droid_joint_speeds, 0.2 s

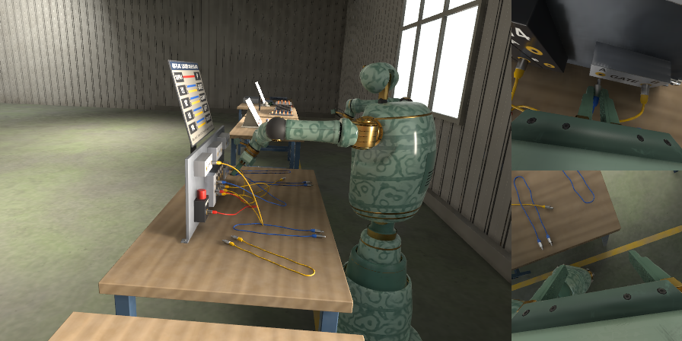R joints 8 99 5 138 111 -78 50, 387 -324 1068, 38 15 -91, 38 -93 1, 110. L joints 99 31 -110 82 81 -83 117, 649 244 955, 50 29 -81, 50 -87 0, 13. Torso joints 332. Base. Camera -351 1580 1429, 53 -81 -27, -83 -56 4

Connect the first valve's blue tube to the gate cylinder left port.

[-0.01, 0.01, 0.01, 0.00, 0.00, 0.01, 0.00, 0.00, -0.03, -0.05, 0.04, -0.24, 0.03, 0.08, -0.20, 1.00, 0.000, 0.000, 0.000, 0.00]
